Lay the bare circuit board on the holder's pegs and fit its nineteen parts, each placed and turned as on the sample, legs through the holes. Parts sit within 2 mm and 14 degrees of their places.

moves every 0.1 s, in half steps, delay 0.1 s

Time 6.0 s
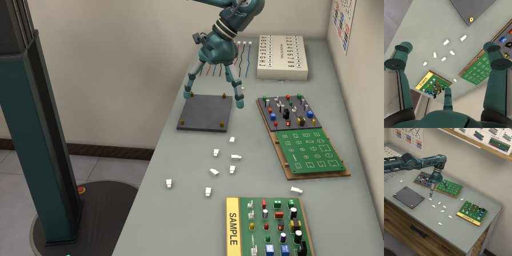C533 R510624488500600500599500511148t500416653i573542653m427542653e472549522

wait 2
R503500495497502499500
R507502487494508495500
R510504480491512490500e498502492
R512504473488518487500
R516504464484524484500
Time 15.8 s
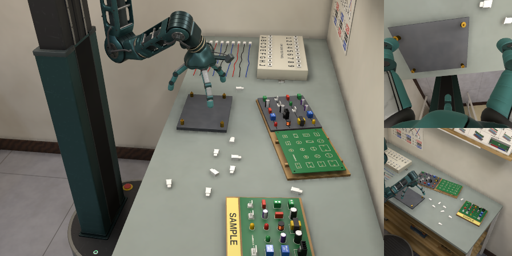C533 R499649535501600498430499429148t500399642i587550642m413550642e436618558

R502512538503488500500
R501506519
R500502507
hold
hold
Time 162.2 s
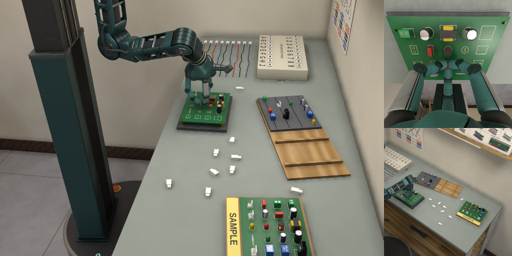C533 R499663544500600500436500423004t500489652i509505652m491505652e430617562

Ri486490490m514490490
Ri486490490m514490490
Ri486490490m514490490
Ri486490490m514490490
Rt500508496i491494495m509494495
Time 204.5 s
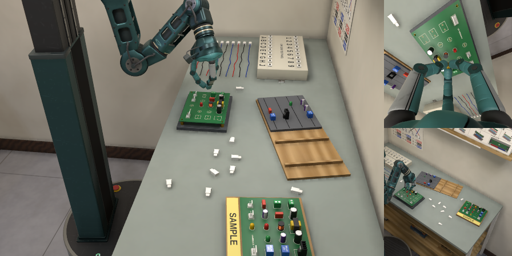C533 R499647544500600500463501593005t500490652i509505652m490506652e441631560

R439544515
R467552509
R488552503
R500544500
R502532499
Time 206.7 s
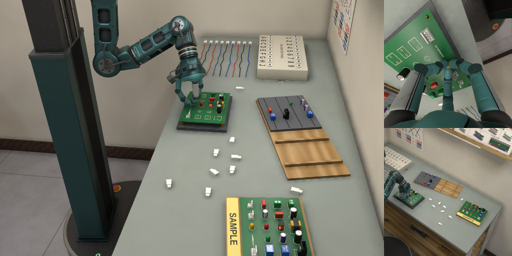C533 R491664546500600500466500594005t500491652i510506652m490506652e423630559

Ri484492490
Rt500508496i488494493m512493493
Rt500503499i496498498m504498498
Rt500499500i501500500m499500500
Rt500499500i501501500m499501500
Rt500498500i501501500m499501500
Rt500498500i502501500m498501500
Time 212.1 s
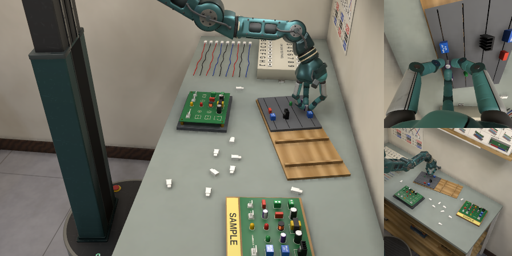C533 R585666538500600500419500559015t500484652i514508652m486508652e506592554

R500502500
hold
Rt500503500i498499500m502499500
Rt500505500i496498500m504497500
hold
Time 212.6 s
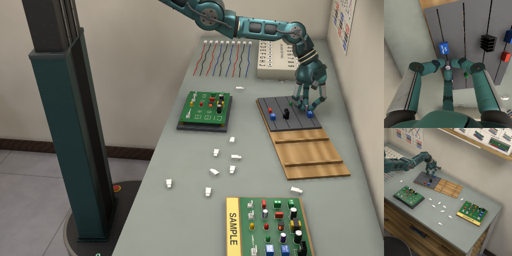C533 R585666538500600500419500559015t500484652i513508652m487508653e507592554

Rt500505500i495497500m505497500
Rt500503498i496497497m504497497
Rt500508495i489494493m511494493
Rt500512493i484491489m516491489
Rt500512493
R500496500
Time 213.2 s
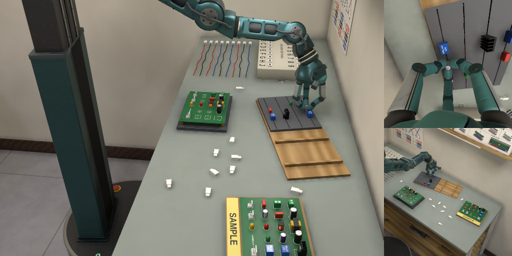C533 R585666538500600500419500559008t500488652i511506652m490506652e507592554

R500480500
R498460501t500511494
R484442503500502500500
R463436506
R433448513501504502500
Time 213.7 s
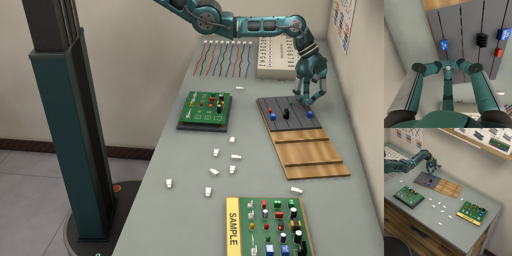C533 R584659538500600499420501559007t500489651i510506652m490506652e504596554

R410464515501508502500
R394480518501510502500
R388486519501508502500
R384490521501508502500
R384492521501510502500
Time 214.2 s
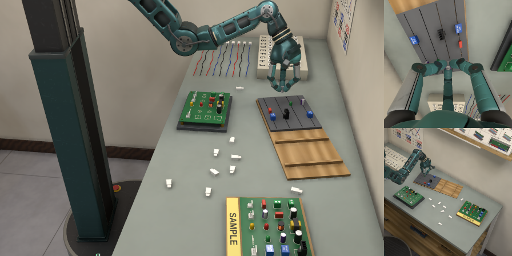C533 R562650542501600500423501564007t500489651i510506652m490506652e485615557

R386496520499510503500
R386498520499510503500
R384500521501508502500
R384502521501510502500
R386506520499510503500
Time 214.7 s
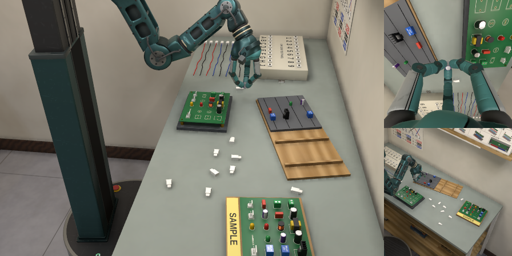C533 R532649547501600500429501570007t500489651i510506652m490506652e463626560

R388508519499510503500
R394512518502508504500
R406516517501508502500
R434532511
R468546506501502502500
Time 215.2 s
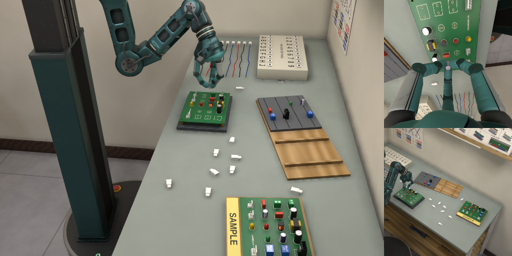C533 R504651552501600500435501576007t500489651i510506652m490506652e439631560

R490548502
R500538500
R502524499
hold
hold
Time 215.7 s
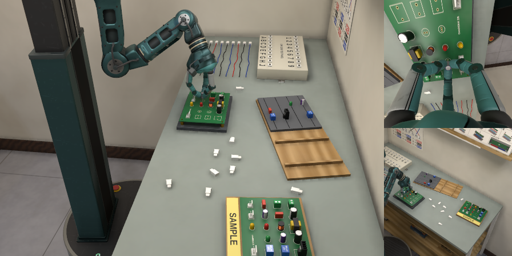C533 R500660553500600500435500576007t500489651i510506652m490506652e429631559

hold
R500500500
R500502500
R500504500
R500508500
R500508500
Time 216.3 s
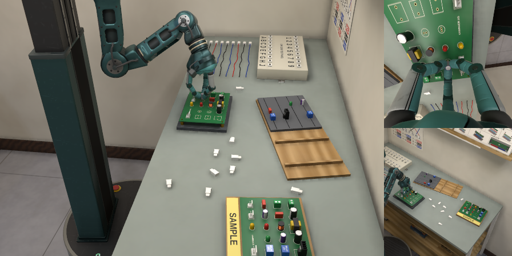C533 R500661553500600500435500576007t500489651i510506652m490506652e429631559

hold
R500502500
R500506500
R500508500
hold
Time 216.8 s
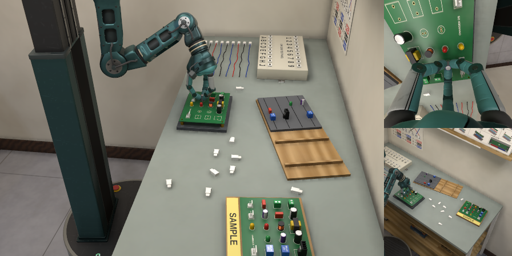C533 R500663553500600500435500576007t500489651i510506652m490506652e428631559

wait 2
Rt500506497i490494494m510495494
Rt500501499i498499499m502499499
Rt500499500i501500500m499500500
Rt500499500i501501500m499501500
Rt500498500i502501500m498501500
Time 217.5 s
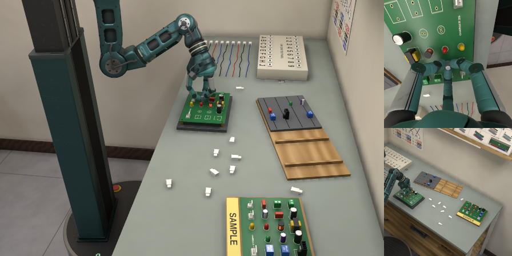C533 R500663553500600500435500576010t500487652i511507652m489506652e428631559

hold
hold
Rm499501500
hold
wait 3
R500498500t500498500i502501500m498501500
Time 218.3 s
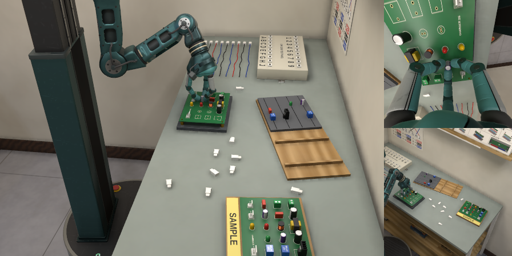C533 R500663553500600500435500576014t500485652i513507652m486508652e428631559

R500494500
R500488500t500497500i503502500m497502500
R500480500t500497500
R500474500i502501500
R500464500
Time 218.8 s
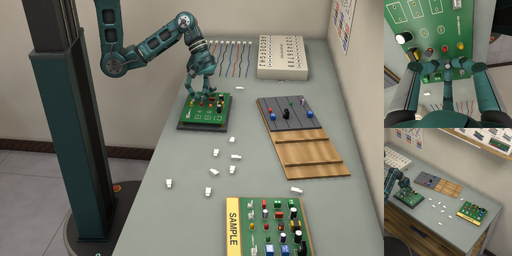C533 R500660553500600500435500576021t500482652i516509652m484509652e430631559

R514462496500498500500
R541468490500494500500
R571478482500490500500
R592486475498488501500
R602490472498486501500
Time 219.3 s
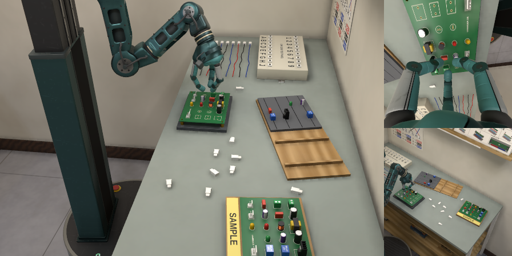C533 R507653551500600500432500574022t500481652i516510652m483510652e440631560

R604494472500486500500t500499501
R602496472501486497500
R602498472499488498500
R605498473499488498500
R605500473499486498500
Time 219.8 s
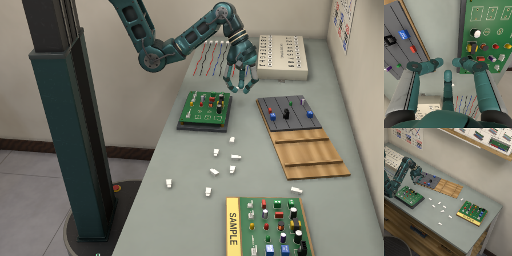C533 R534651544499600500424499565023t500480653i516510652m483510652e463626558

R605504473501486497500
R604506472499486498500
R602506472499486498500
R600508473499486498500
R596510475501488497500
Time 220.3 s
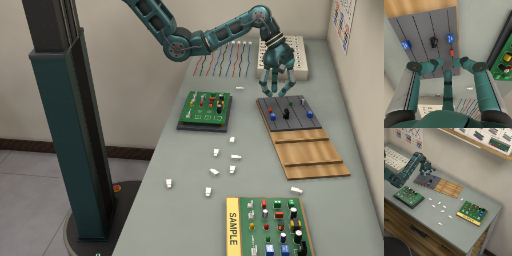C533 R561652537499600500417499555023t500480653i516510652m483510652e484615554

R589514478501490497500
R579516481499490498500
R563520484499492498500
R544522491501494497500
R522526496
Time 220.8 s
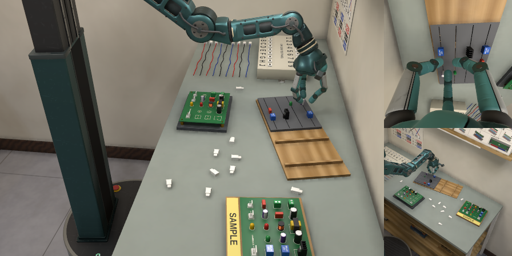C533 R582656531499600500412499547023t500480653i516510652m483510652e502598549

R508524498
hold
R500504500499500498500
hold
hold
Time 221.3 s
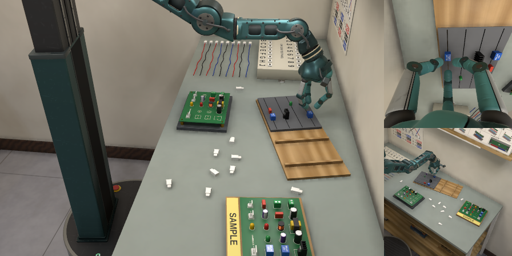C533 R585660530500600500411500546023t500480653i516510652m483510652e505594548

hold
R501512502
R503524501500498500500
R503528501
R502524499
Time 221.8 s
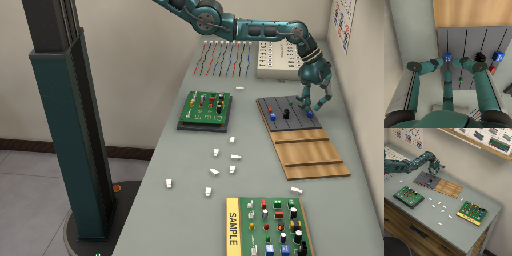C533 R585662530500600500411500545023t500480653i516510652m483510652e505593548

R500518500
R500512500
hold
hold
hold
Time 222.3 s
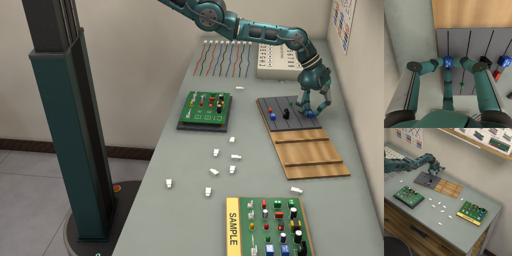C533 R585667530500600500411500545023t500480653i516510652m483510652e507590548

Rt500506500i496498500m504498500
hold
Rt500506500i496498500m504498500
Rt500500499i501500500m504497500
Rm504498500
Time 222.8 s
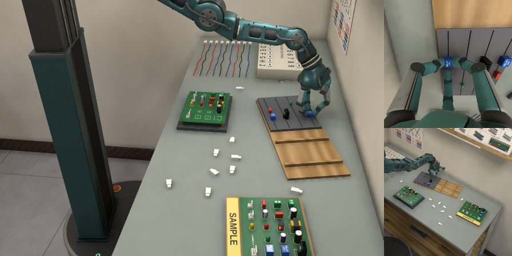C533 R585666530500600500411500545016t500484653i515509653m487508652e507591548

Rm504497500
Rm505497500
Rm505497500
Rm505497500
Rt500502499i497498498m502499498
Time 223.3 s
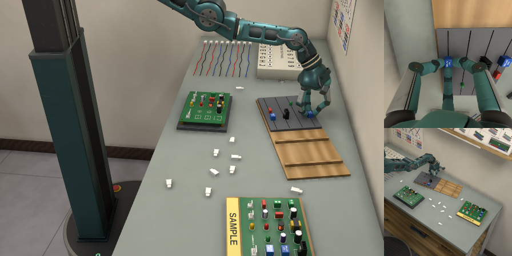C533 R585667530500600500411500545013t500483652i516509653m493504653e507591548

Rt500505498i492496497m505497496
hold
Rt500505498i493496497m505497497
hold
Rm505497497
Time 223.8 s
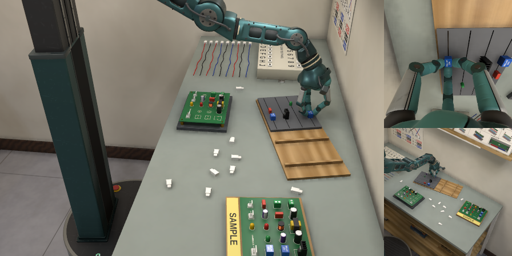C533 R585667530500600500411500545009t500484652i514508652m495503651e507591548

Rt500505498
Ri493496496
R500490500t500508496i489494494m508495494
R500470500t500509495i488493493m510494493
R496450500t500510495i487493493
R487432500500502500500
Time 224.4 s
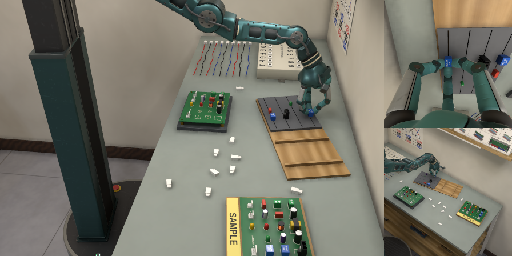C533 R585664530500600500411500545008t500485651i514508652m496503651e506592548

R464436499498504501500t500510495i486492492m510494493
R436454499498504501500t500511495i485491492m511493493
R411474499498506501500
R395484498496508502500
R390488496496510502500
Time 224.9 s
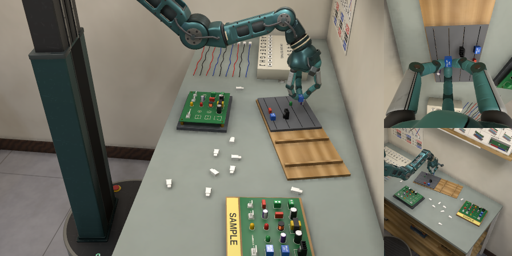C533 R574651530501600499412501548007t500485651i514508652m496502651e494607550

R386492498497510503500
R386496498497508503500
R386498498496508502500
R386500496496510502500
R386502496496510502500
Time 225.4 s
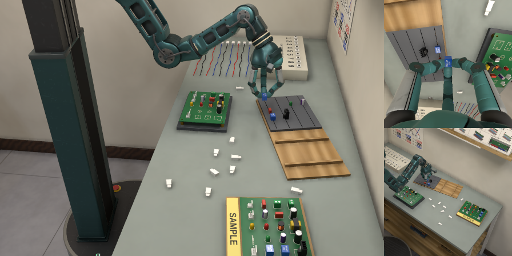C533 R545649530500600496416502554007t500485651i514508652m496502651e472622553

R386504498497510503500
R386506498497510503500
R391508498496508502500
R400514498498508501500
R415522498498508501500t500512494i484491490m510493493
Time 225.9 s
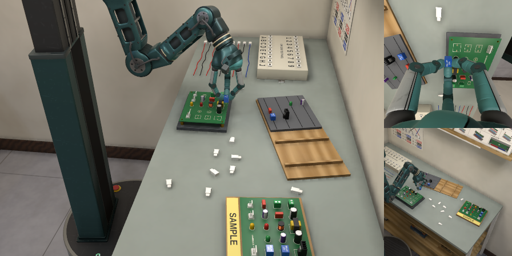C533 R516650529499600493421504561007t500485651i514508652m496502651e449630556

R448538498
R479550499
R497546499i485491491m510493494
R502534499
R503518501
